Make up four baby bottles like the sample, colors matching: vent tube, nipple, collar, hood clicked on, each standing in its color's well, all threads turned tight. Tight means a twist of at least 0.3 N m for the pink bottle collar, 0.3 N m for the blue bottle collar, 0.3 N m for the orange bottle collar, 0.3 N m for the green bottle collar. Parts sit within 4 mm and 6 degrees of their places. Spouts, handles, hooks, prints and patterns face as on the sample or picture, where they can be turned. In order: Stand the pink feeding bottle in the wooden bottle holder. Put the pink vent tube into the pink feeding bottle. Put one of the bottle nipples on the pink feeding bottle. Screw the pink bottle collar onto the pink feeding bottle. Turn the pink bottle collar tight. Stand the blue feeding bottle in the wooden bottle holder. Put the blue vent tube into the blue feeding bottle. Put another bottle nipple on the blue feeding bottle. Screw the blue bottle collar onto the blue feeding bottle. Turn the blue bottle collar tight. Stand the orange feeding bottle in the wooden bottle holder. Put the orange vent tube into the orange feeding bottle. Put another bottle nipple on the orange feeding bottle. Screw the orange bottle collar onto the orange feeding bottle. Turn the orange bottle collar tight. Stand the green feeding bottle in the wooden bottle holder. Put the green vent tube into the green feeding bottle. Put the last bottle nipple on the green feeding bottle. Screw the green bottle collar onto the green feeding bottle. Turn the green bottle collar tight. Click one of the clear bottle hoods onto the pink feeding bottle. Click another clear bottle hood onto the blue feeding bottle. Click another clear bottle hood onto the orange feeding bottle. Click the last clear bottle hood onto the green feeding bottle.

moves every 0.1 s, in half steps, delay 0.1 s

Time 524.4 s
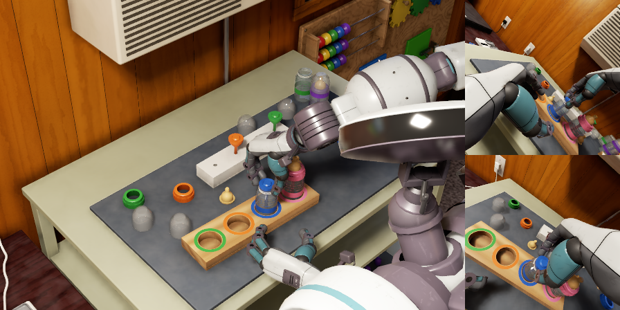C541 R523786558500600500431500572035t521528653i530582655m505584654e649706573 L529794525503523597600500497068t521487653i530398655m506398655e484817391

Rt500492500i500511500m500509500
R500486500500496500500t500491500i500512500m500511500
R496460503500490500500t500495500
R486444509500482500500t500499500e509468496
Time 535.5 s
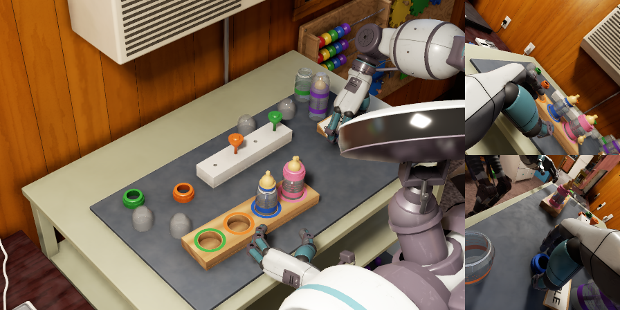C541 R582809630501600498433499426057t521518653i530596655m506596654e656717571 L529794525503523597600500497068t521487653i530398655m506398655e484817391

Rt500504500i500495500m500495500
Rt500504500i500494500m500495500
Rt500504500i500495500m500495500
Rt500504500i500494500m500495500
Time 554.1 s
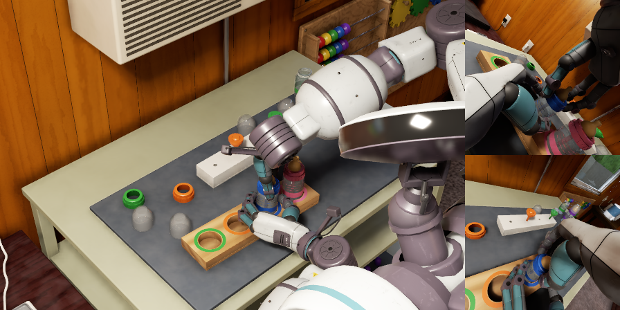C541 R523786560499600501517499599044t507524652i533585654m506592655e617699577 L522798556491523597600500509049t519477653i530409655m506407656e493817417

Rt502499500i500501500m500501500 Lt500499500i500499500m500499500
Rt502497500i500504500m500503500 Lt499502500i500496500m500496500
Rt507493500i499511500m500507499 Lt500506500i500493500m500494499
R502492500t509492501i498516500m500511499 L499498494t501509500i499491500m500492499
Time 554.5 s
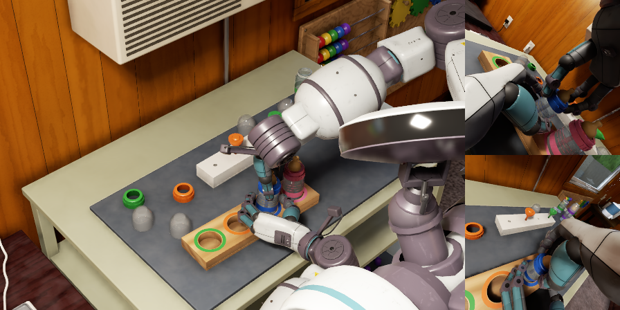C541 R523787560499600501518500598052t510520652i533590654m506596655e617699577 L522798556489523597599500511056t519480653i530405655m506403656e494818417

R502464502500504500500t509492501i497515500m500511500 L502492469t502509501m500494499
R509434506500510500500t506492501i498511500m500510500e511464496 L504488440t502504500e485504458
R526416517500520500500m500505500e527456494 L501486416500504500500e471500437
R546418533500526498500t502496500i500502500m500502500e547464492 L491484406500508500500e457496419
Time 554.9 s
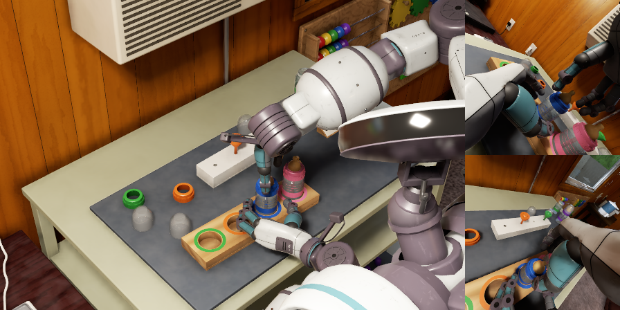C541 R526775561499600501525499597076t520511653i530606654m506608654e620693576 L522796545490523597599500510069t521487653i529398655m506397655e491818409

R567442549500530498500m500499500e568482492 L480488402500510500500e446490405
R582468561500530498500e582496491 L474494403500512500500m500501500e438480398
R591488565500530498500t501500500e587506488 L468494406502512500500e433472393
R591498567500530498500e585512486 L467496409502512500500e437464395
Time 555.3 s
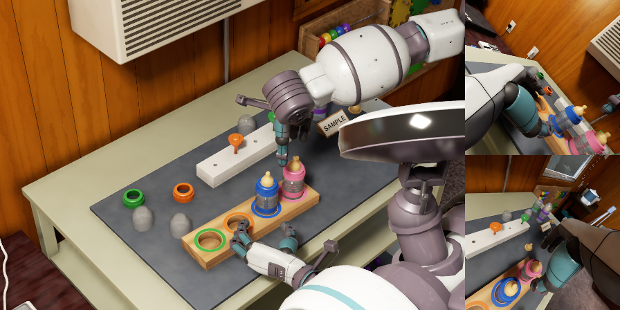C541 R541767573500600500545500589077t521509653i530607654m506607654e637691575 L518794525498523597600500502069t521487653i529398655m506397655e479815388

R591504565502530500500e583516485 L469496419500510500500e444462405
R591506565502530500500e578516482 L475496438500508500500e458466427
R591506565502530498500e574518481 L487498468e477480460
R591506567500530498500e567518478
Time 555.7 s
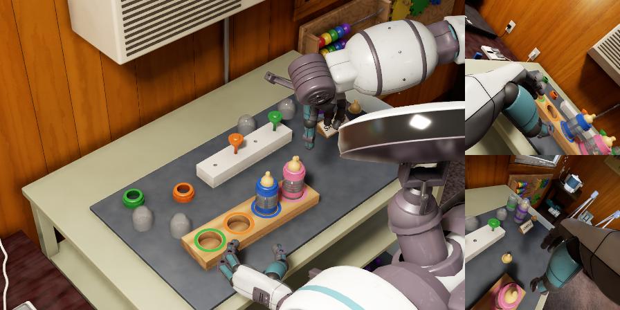C541 R560768586500600501563500577077t521509653i530607654m506607654e654695571 L513794512504523597600500496069t521487653i529398655m506398655e470808373

R591506567500530498500e567516476 Le502500502
R591506565502530500500e565520476
R589502565502530500500e558514476 L500498500e500494500
R591508563502530498500e550516477
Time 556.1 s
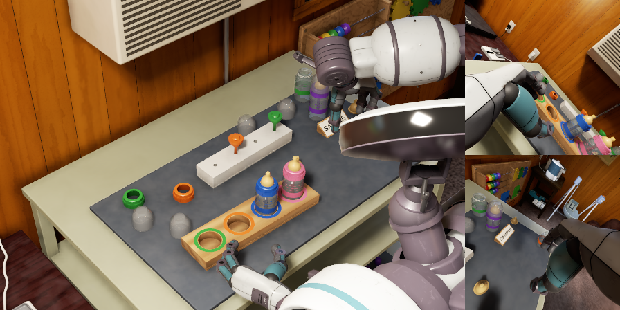C541 R579769599500600500579500562077t521509653i530607654m506607654e668698566 L513793512504522597600500496069t521487653i529398655m506398655e470807373

R591506565502530498500e550514475
R589502565502530500500
R591510565500530500500
R589514563500530498500
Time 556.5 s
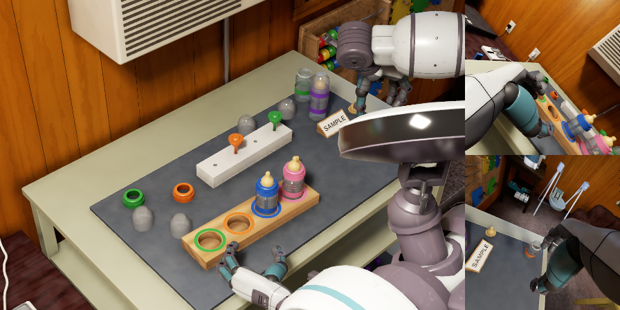C541 R598770613500600500590500543077t521509653i530607654m506607654e677702561 L513794512504523597600500496069t521487653i529398655m506398655e470808373

R586530562502530498500
R575544554502530500500e515512493
R553560538502526500500e502508502
R529558521502520498500e491506506
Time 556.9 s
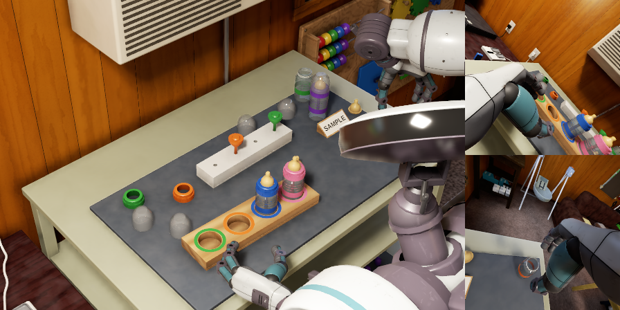C541 R613779624500600500597500523077t521509653i530607654m506607654e681704559 L513793512504523597600500496069t521487653i529398655m506398655e470808373

R509538506502510498500
hold
hold
hold
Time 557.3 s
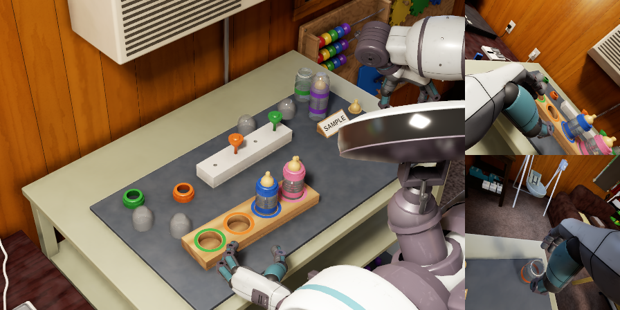C541 R614783625501600500598499519077t521509653i530607654m506607654e679705560 L513794512504523597600500496069t521487653i529398655m506398655e470808373

R500528500t500503500i500497500m500498500
R500556500t500506500i500494500m500495500
R500564500i500494500
R500552500t500505500i500494500m500495500
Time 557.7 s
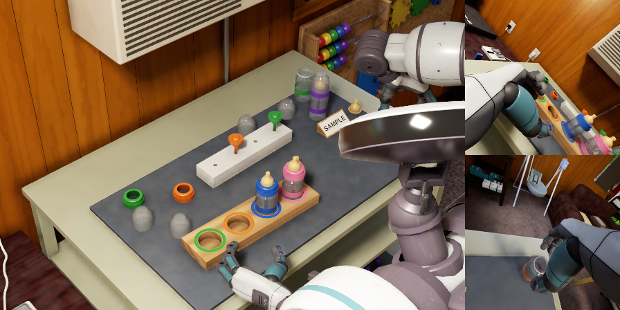C541 R614792625501600500598499519068t521514653i530601654m506603654e678707561 L513794512504523597600500496069t521487653i529398655m506398655e470808373

R500534500t500504500i500495500m500495500
R500518500t500504500i500495500m500495500
R500508500t500504500i500495500m500495500
Rt500504500i500495500m500495500
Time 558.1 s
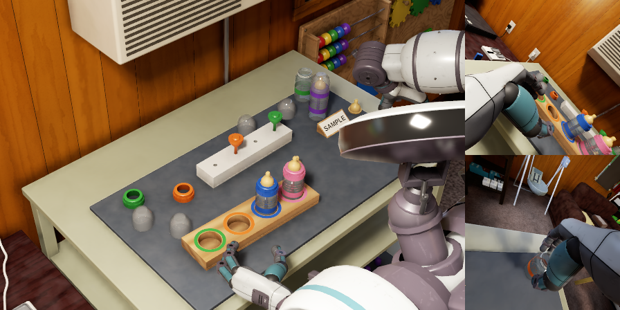C541 R615797625501600500598499519057t522518653i530595654m506597654e677708561 L513794512504523597600500496069t521487653i529398655m506398655e470808373

R500500500t500504500i500496500m499495500
Rt500504500i500496500m499495500
Rt500504500i500496500m500495500
Rt500504500i500496500m500495500
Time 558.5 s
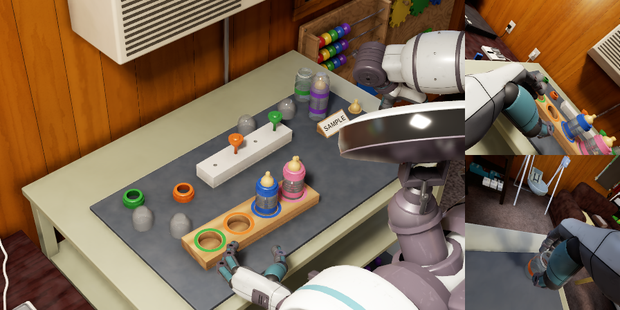C541 R615797625501600500598499519047t522523653i530590654m506590654e677708561 L513794512504523597600500496069t521487653i529398655m506398655e470808373

R500494500t500499500i500501500m500495500
R498468500500494500500t500502500i500499500m500501500e511490494
R496436499500486500500t500505500i500498500m500501500e522482487
R488410490500478500500e527484482
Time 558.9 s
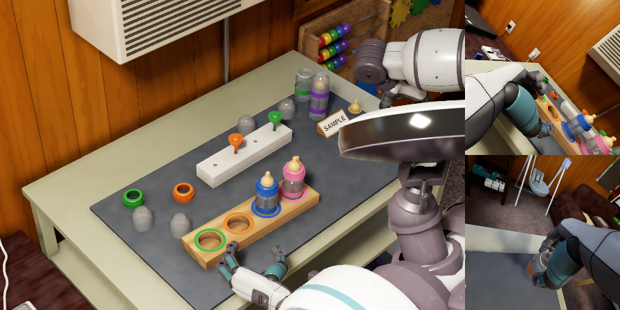C541 R614791625501600501597499524047t522523653i530590655m506590655e679707560 L513794512504523597600500496069t521487653i529398655m506398655e470808373

R477400480500474500500t500506499i500496499m500497499e525486485
R459404470500470500500e512486489
R440418457500470500500e500482498
R424442446500470500500e484484510
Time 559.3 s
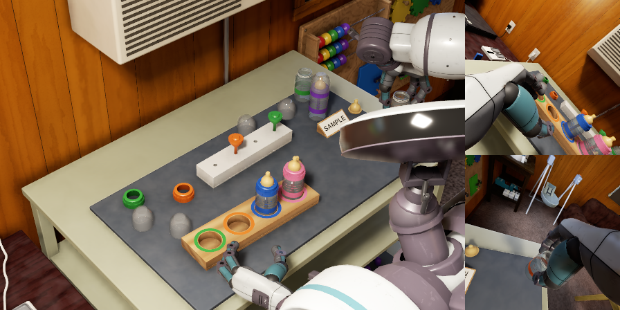C541 R604770617500600501589499545045t521523653i530589654m506590654e682704558 L513794512504523597600500496069t521487653i529398655m506398655e470808373

R414460440500470500500e473484516
R411474435498470500500e465482519
R409480433498470500500e458480523
R409482433498470500500e454478524
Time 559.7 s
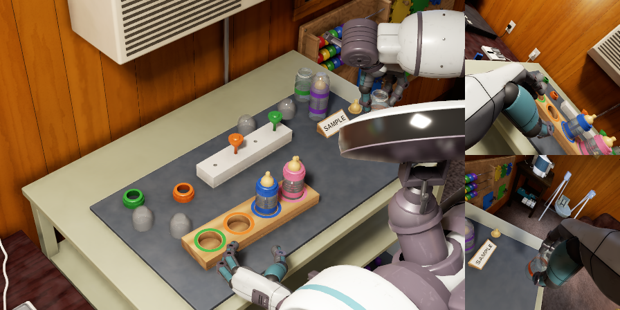C541 R588765606500600502579499561045t521523653i530589654m506590654e676700562 L513794512504523597600500496069t521487653i529398655m506398655e470808373

R409482433498468500500e452480524
R409482435498468500500e446476524
R409482435498470500500 Le500500500
R409482433498470500500
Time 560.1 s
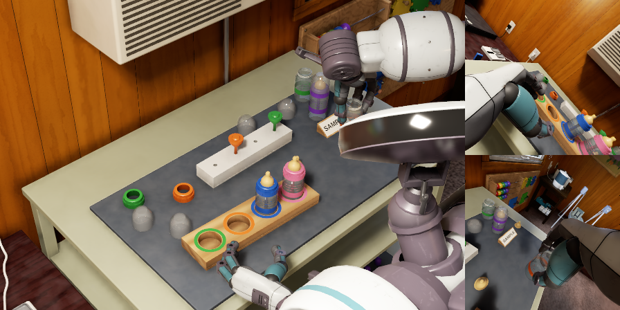C541 R570761592501600501563499577045t521523653i530589654m506590654e664695567 L513794512504523597600500496069t521487653i529398655m506398655e470809373

R407478434498470502500
R410486433498470500500
R409482435498470500500
R409482435498470500500e422478518
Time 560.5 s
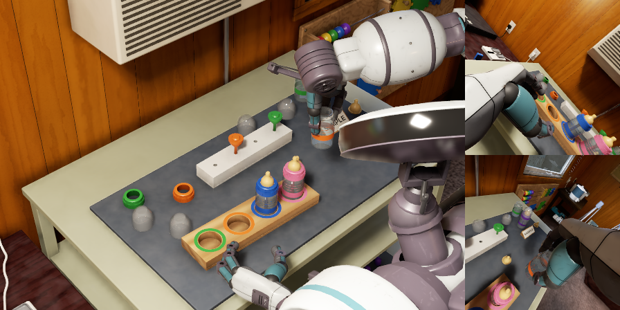C541 R551757578501600501545499589045t521523653i530589654m505590654e649690572 L513794512504523597600500496069t521487653i529398655m506398655e470808373

R409482435500470502500e421472514
R409480433500470502500e417472511
R410480433498470500500e414474508
R410484433498468500500e417476505
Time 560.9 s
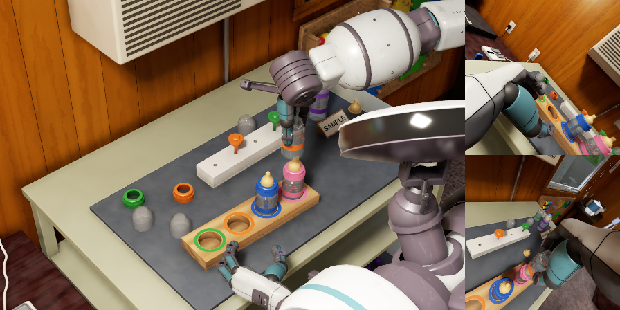C541 R532753564500600501525499597045t521523653i530589654m506590654e631684574 L513794512504523597600500496069t521487653i529398655m506398655e470808373

R409490435498468502500e415482501
R411506437498470502500e415492501
R416528440498470502500e418500501
R435562452500470500500
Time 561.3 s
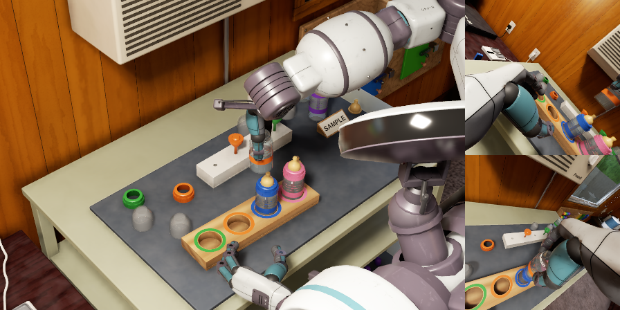C541 R513754551500600501503499600045t521523653i530589654m506590654e613682574 L513794512504523597600500496069t521487653i529398655m506398655e470808373

R454588467500470500500
R478608482498470502500e488554511
R493612495498470502500e506558511
R502602502498474502500e519550510
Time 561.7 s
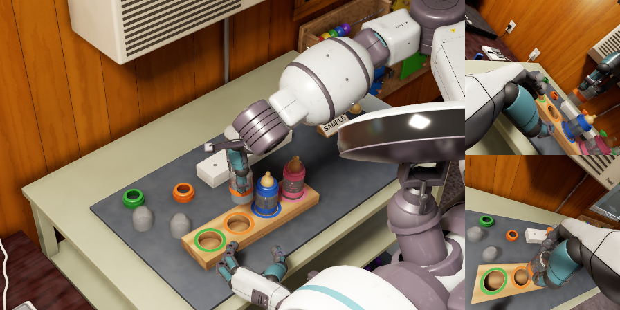C541 R507774546501600501481499598045t521523653i530589654m505590654e606691576 L513794512504523597600500496069t521487653i529398655m506398655e470808373

R504584501498478502500
R504552501500486502500
hold
hold
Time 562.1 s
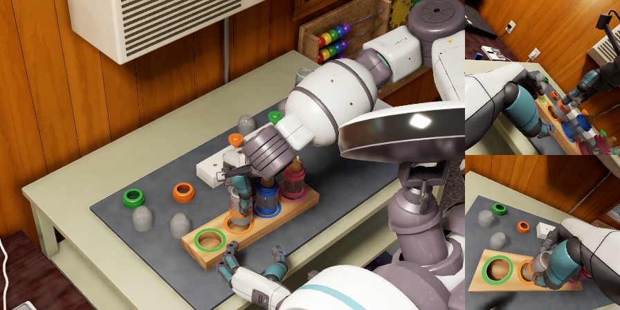C541 R507785546500600501470499595045t521523653i530589654m505590654e608697577 L513794512504523597600500496069t521487653i529398655m506398655e470808373

hold
R496510499499502504500
R493522495
R495528497501500504500
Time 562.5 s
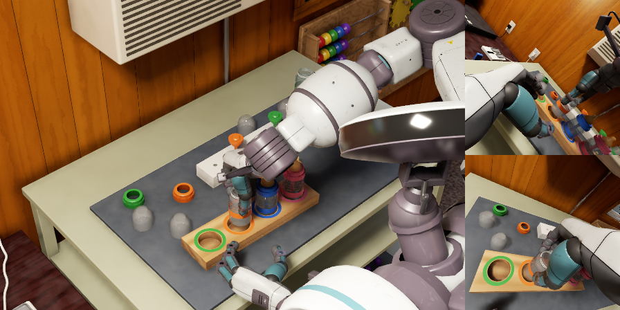C541 R506787546498600500471499596045t521523653i530589654m505590654e608699577 L513794512504523597600500496069t521487653i529398655m506398655e470808373

R498528498
R500526500e496512501
R500526500e492508500
R500520500
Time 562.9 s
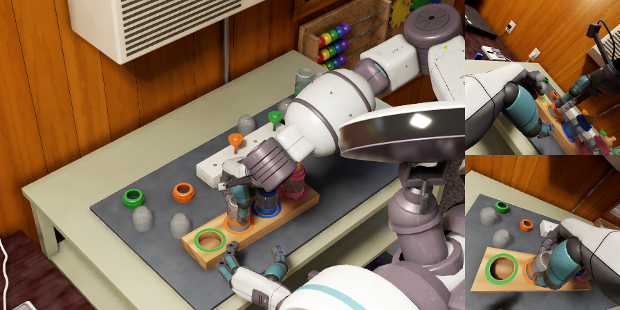C541 R506793546497600501471498596045t521523653i530589654m505590654e607702577 L513794512504523597600500496069t521487653i529398655m506398655e470808373

R500514500
hold
hold
R500500500500498500500t501504500i500498500
Rt500501500i500499500m500499500
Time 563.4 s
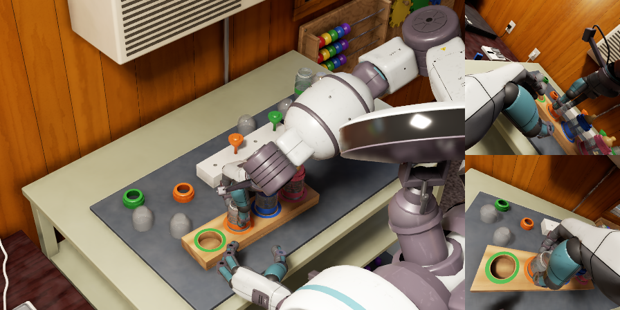C541 R506794546497600501471498596045t521523653i530589654m505589654e607703577 L513794512504523597600500496069t521487653i529398655m506398655e470808373

Rt500499500i500501500m500501500
hold
Rt500499500i500501500m500501500
R500496500t500499500i500501500m500501500
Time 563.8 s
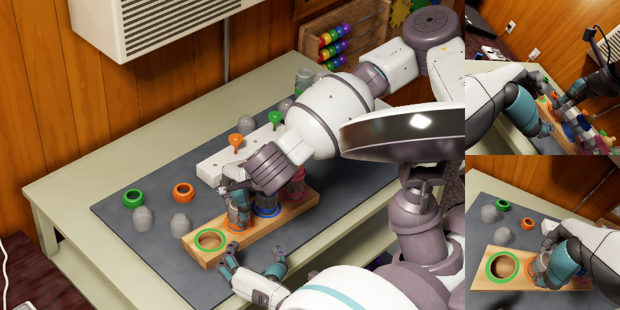C541 R506794546497600501470498595048t521522653i530590654m505591654e607703577 L513794512504523597600500496069t521487653i529398655m506398655e470808373

R500470500t500497500i500503500m500503500
R500438502t500495500i500507500m500507500e512464498
R501412506500494498500t500496500i500507500m500507500e526448497 Le500500500
R499402516500490498500t500498500e540446496
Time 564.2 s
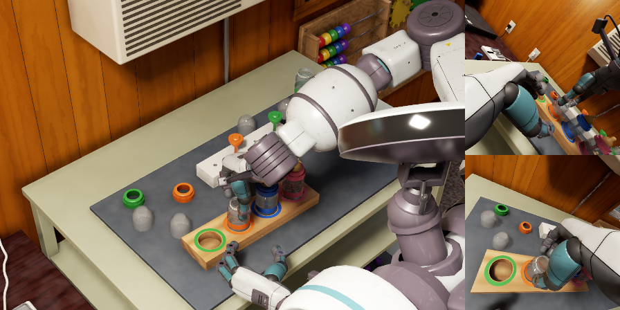C541 R506784546498600501468498595058t521517653i530596654m505597654e610697577 L513794512504523597600500496069t521487653i529398655m506398655e470809373

R499406543500488500500e556450494
R500434569500486498500e562470495
R501466592500486498500e565490497
R501498602500486500500e559508498
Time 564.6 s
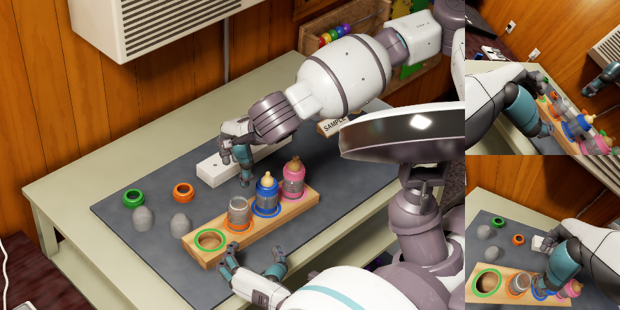C541 R506769559498600501460499591060t521517653i530598654m505599654e622689576 L513793512504522597600500496069t521487653i529398655m506398655e470808373

R502524606500486500500e553518499
R500532606500486500500e541522500
R500536606500486500500e531524500
R500534606500486502500e529524500
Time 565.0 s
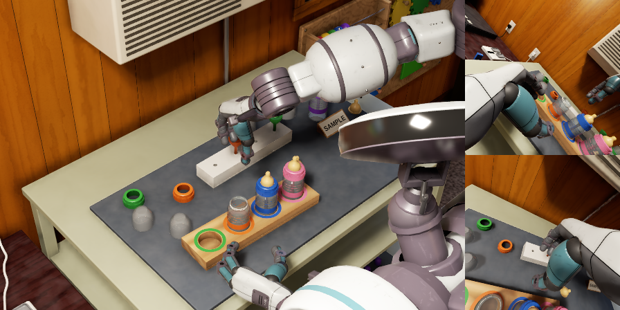C541 R506774580499600500450500587060t521517653i530598654m505599654e630693576 L513793512504523597600500496069t521487653i529398655m506398655e470808373

R501540604500486500500e520524500
R501538602502486502500e513520501
R501536592502488500500e502520502
R499526576502490502500e504510501
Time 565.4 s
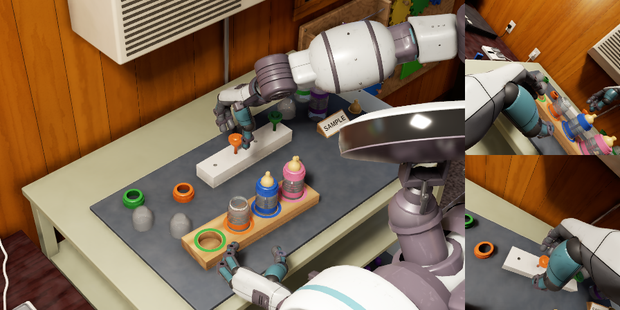C541 R506781601500600500442500581060t521517653i530598654m505599654e633697576 L513793512504523597600500496069t521487653i529398655m506398655e470808373

R501518543e498506500
R501506516e500502500
Re500502500
R500502498500500500500
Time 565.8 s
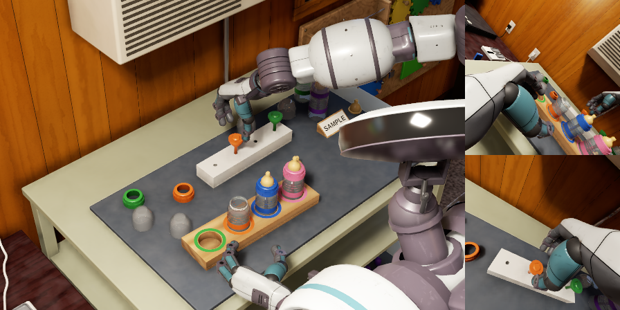C541 R506783607499600500440500580060t521517653i530598654m505599654e632698576 L513794512504523597600500496069t521487653i529398655m506398655e470808373

hold
hold
hold
hold
R500520500t501505500i500497500m500497500
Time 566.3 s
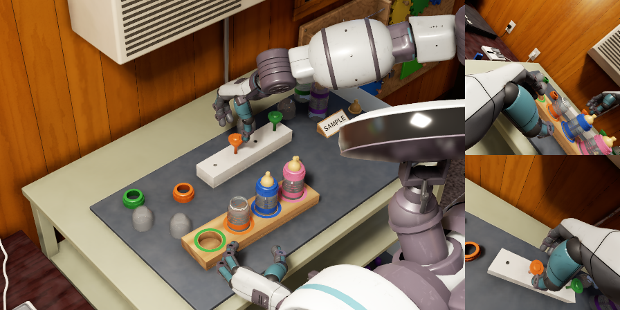C541 R506784607500600500440500580060t521517653i530598654m505599654e632698576 L513794512504523597600500496069t521487653i529398655m506398655e470808373

R500538500t501507500i500495500m500495500
R500542500
R500526500t500504500i500496500m500495500
R500514500t500503500i500496500m500495500
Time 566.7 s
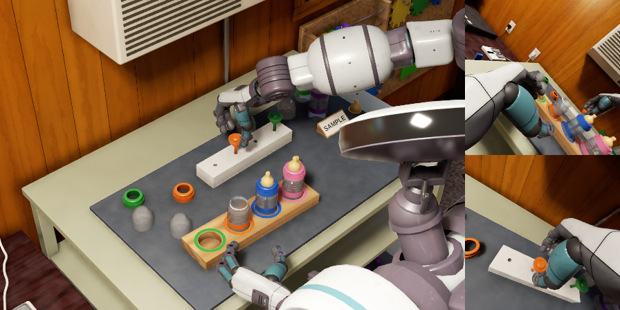C541 R506790607500600500440500580050t522523653i530593654m505594654e631701576 L513794512504523597600500496069t521487653i529398655m506398655e470808373

Rt500503500i500496500m500495500
Rt500504500i500496500m500495500
Rt500504500i500496500m500495500
Rt500504500i500496500m500495500
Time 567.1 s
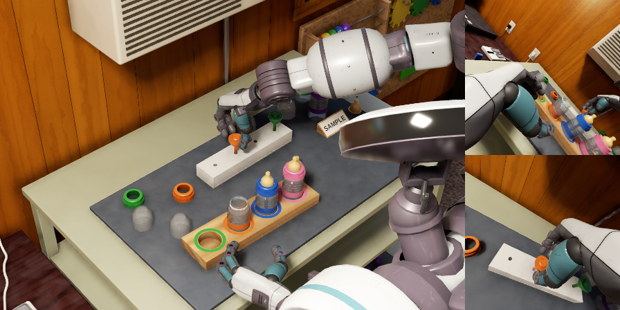C541 R506791607500600500440500580040t522527653i530588654m505587654e631702576 L513794512504523597600500496069t521487653i529398655m506398655e470808373

Rt500504500i500496500m500495500
Rt499504500i500496500m500495500
R500494500t499504500i500496500m500495500
R500470500t500499500i500496500m500501500
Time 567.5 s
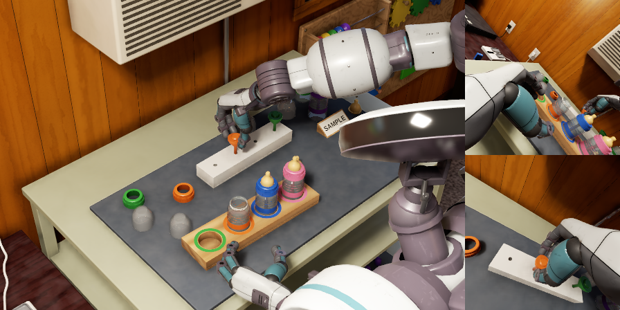C541 R506791607500600500440500580032t522530654i530584654m505582655e631702576 L513794512504523597600500496069t521487653i529398655m506398655e470808373

R500444498t500503499i499500500m500499499e510472498
R501422485500498500500t501507499i500500499e515464495
R501418467500494500500t501506499i500501500e515464493
R500426441500492500500i500499500e519468494 Le500496500
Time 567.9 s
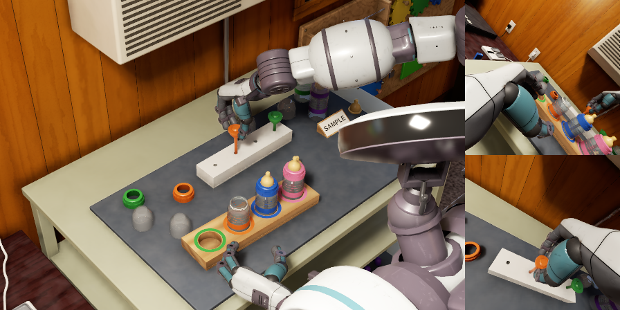C541 R506779605499600500439499579031t522531653i530584654m505582654e634695575 L513794512504523597600500496069t521487653i529398655m506398655e470808373

R503454416500490498500i500497500m501497500e517476494
R499460406500488500500t500504499
R500472400498488498500
R502474400498488498500m500497499
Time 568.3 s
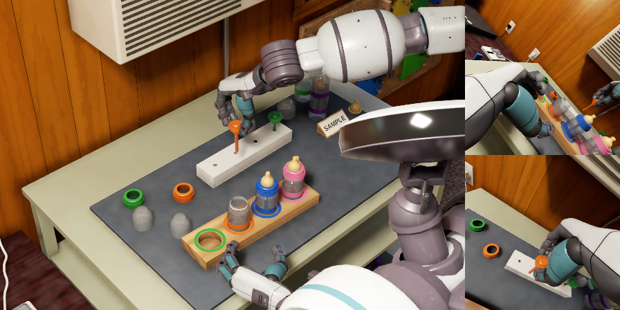C541 R506769588499600501433499575031t522531653i530583655m506582655e637692574 L513794512504523597600500496069t521487653i529398655m506398655e470808373

R502474400498488498500e502484498
R502476402500488500500e495480497
R500474402500490500500e489478498
R499480398498490498500e482482500
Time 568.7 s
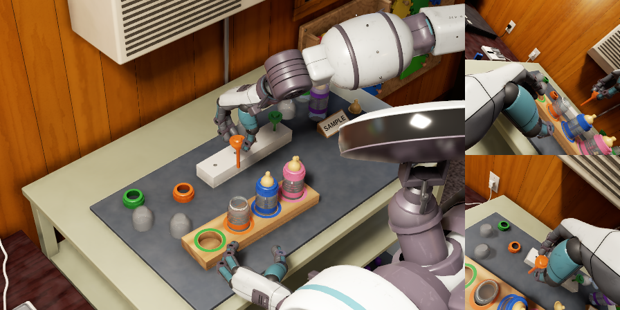C541 R506763564499600501427499568031t522531653i530583655m506582655e637688574 L513794512504523597600500496069t521487653i529398655m506398655e470808373

R500486400498488498500e478486501
R501506416498488498500e480494502
R502518438498492500500
R501518465
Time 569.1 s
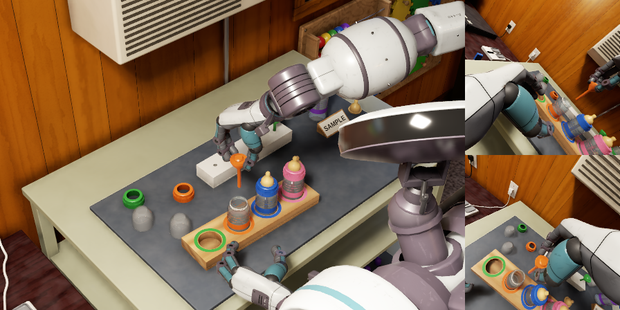C541 R507762548499600500422499563031t522531653i530583655m506582655e632687574 L513794512504523597600500496069t521487653i529398655m506398655e470808373

R500508488500498500500
hold
hold
R502532500
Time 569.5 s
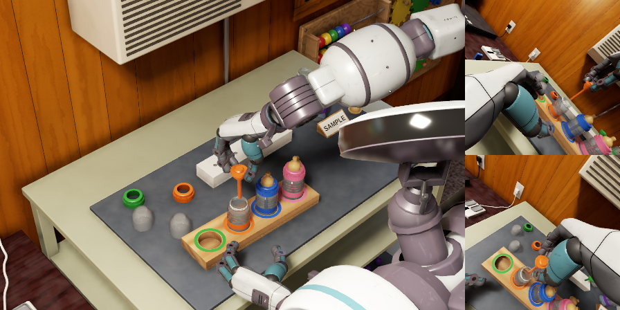C541 R507764545499600500422499562031t522531653i530583655m506582655e632687575 L513794512504523597600500496069t521487653i529398655m506398655e470808373

R504564499
R504586501e487540507
R500584502e485538507
R500566500e489532506
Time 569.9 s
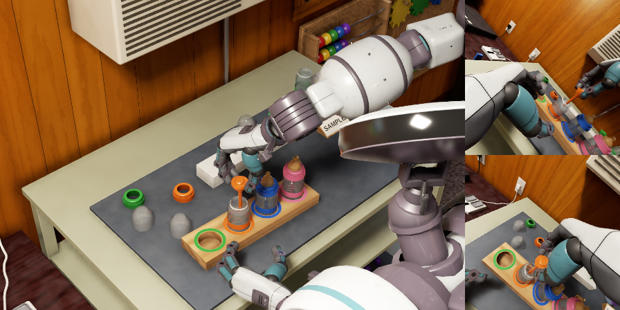C541 R507777546500600500422500562031t522531653i530583655m506582655e629695576 L513794512504523597600500496069t521487653i529398655m506398655e470808373

R500544500e490524502
R502528500
R500516500
hold
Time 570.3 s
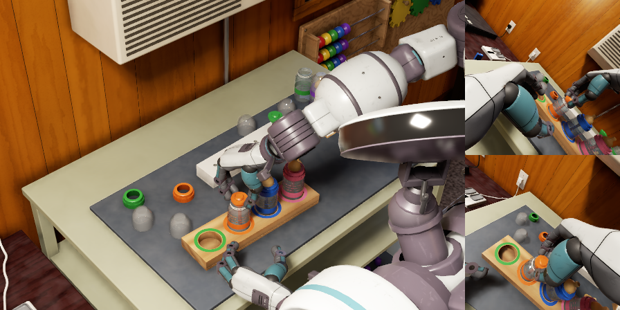C541 R507785546500600500422500562031t522531653i530583655m506582655e628698576 L513794512504523597600500496069t521487653i529398655m506398655e470808373

hold
hold
R500502500500498500500t500503499m500498499
Rt500501500i500499500m500499500
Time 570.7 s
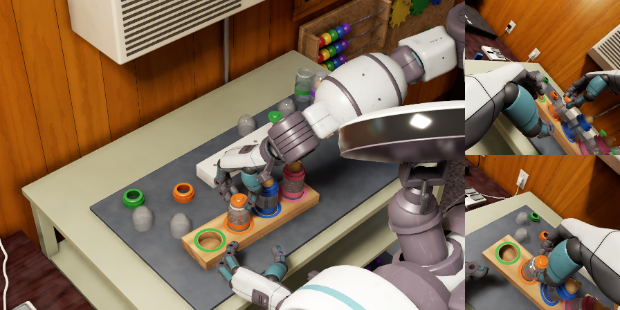C541 R507786545499600500421499562031t522531653i530583655m506582655e628698577 L513794512504523597600500496069t521487653i529398655m506398655e470808373

R500502500500498500500t500499500i500501500m500501500
hold
Rt500499500i500502500m500501500
Rt500499500m500501500
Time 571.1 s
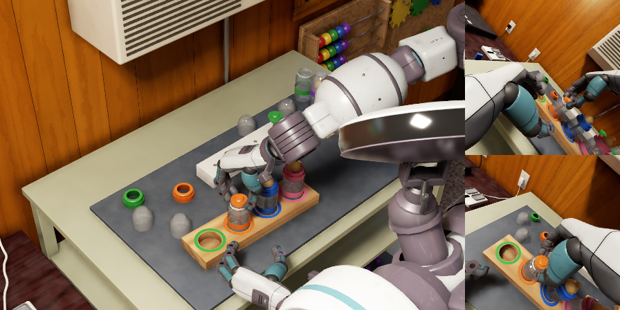C541 R507786545499600500421499561033t522530653i530584655m506583655e629698577 L513794512504523597600500496069t521487653i529398655m506398655e470808373

Rt500497500i500504500m500503500
R500496500t500492500i500507500m500508500
R503468504500496500500t500490500i500509500m500511500
R506436509500492500500t500493500i500507500m500509500e529464492
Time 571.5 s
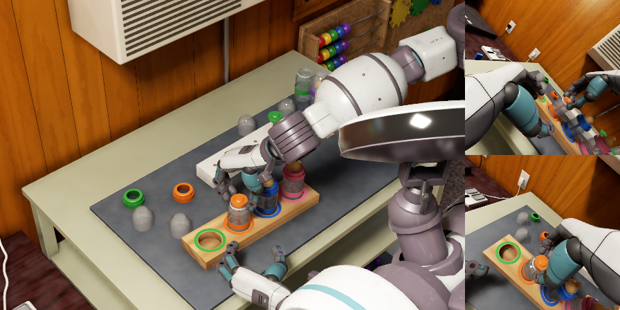C541 R507784546499600500420500560048t522523653i530592655m506591655e630698576 L513794512504523597600500496069t521487653i529398655m506398655e470808373

R520416528500484500500t500497500i500504500e560458485
R535418550500478500500e585462478
R550440575498476500500
R561468587498474498500
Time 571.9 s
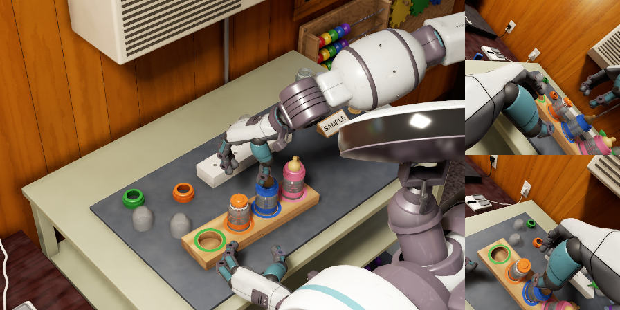C541 R513768555500600500413500549055t522520653i530595655m506596655e646691573 L513794512504523597600500496069t521487653i529398655m506398655e470808373

R565486597498474500500
R565500599500474500500e590522471
R565506597500476500500e574518472
R565506597500474500500e560518475
